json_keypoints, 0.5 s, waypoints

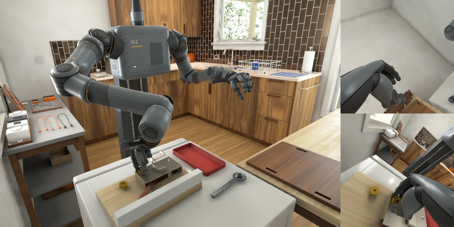R 496 -260 78, 2 0 -100, -100 9 -2, 17, tips 17 30 123, 25 62 124, 6 64 124, -14 43 56. L 508 249 253, 70 -30 -65, -60 25 -76, 36, tips 17 -21 124, 26 -73 125, 6 -73 124, -13 -40 67. Camera 1047 -506 482, -78 53 -33, 57 82 -4
{"right": {"points": [494.1, -260.9, 197.9, 514.6, -262.1, 78.3, 477.7, -258.8, 77.6], "thumb": [17.1, 29.5, 123.1], "index": [24.9, 62.4, 124.4], "middle": [5.6, 64.0, 124.0], "ring": [-13.6, 42.9, 56.2]}, "left": {"points": [424.4, 284.9, 330.9, 491.7, 255.7, 231.9, 525.0, 241.6, 274.4], "thumb": [16.6, -20.7, 123.8], "index": [25.9, -72.8, 124.9], "middle": [5.6, -73.1, 124.3], "ring": [-13.1, -40.3, 66.6]}}

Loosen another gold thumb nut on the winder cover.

{"right": {"points": [494.7, -259.8, 198.8, 516.2, -260.2, 79.2, 477.1, -258.4, 78.5], "thumb": [17.2, 28.0, 123.1], "index": [24.9, 63.9, 124.4], "middle": [5.6, 65.7, 124.2], "ring": [-13.4, 42.5, 56.2]}, "left": {"points": [424.6, 285.3, 330.7, 491.9, 256.1, 231.8, 525.2, 242.1, 274.3], "thumb": [16.8, -21.3, 123.8], "index": [25.9, -72.6, 124.9], "middle": [5.6, -73.7, 124.3], "ring": [-13.2, -40.2, 66.7]}}
